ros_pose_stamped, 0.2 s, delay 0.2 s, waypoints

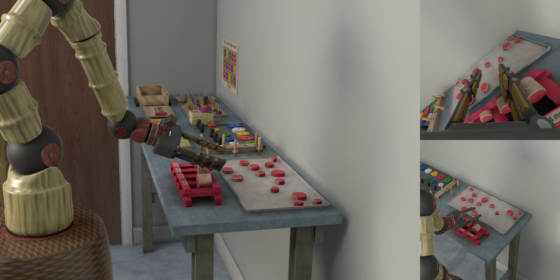R 535 17 102, 87 -35 -35, -50 -68 -54, 41. Base. Camera -275 -1408 600, 47 84 -27, 88 -48 1
pose: {position: {x: 0.5354, y: 0.0165, z: 0.1021}, orientation: {x: -0.722, y: 0.394, z: -0.565, w: 0.064}}
gripper: {position: 0.0410}
base: {forward: 0.0000, left: 0.0000, turn_left: 0.000}

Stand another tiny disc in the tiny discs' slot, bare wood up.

pose: {position: {x: 0.5705, y: -0.0027, z: 0.1021}, orientation: {x: -0.531, y: 0.729, z: -0.387, w: 0.193}}
gripper: {position: 0.0290}
base: {forward: -0.0001, left: 0.0000, turn_left: 0.000}
